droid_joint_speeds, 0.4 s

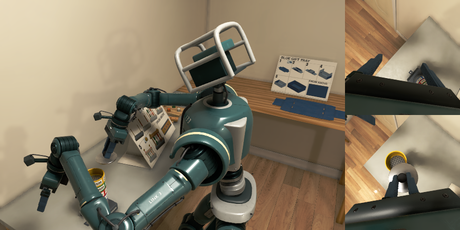R joints 84 4 -71 100 -114 91 49, 429 120 265, 34 32 -89, 67 -74 -1, 23. L joints 62 59 -44 105 -119 98 48, 521 354 243, 41 11 -91, 26 -97 0, 104. Torso joints 404. Base. Camera -57 918 898, 24 -86 -46, -96 -26 0

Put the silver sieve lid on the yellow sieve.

[0.03, -0.31, -0.05, -0.58, -0.02, -0.21, -0.31, 0.90, 0.00, 0.00, 0.00, 0.00, 0.00, 0.00, 0.00, 0.06, 0.000, 0.000, 0.000, 0.000]
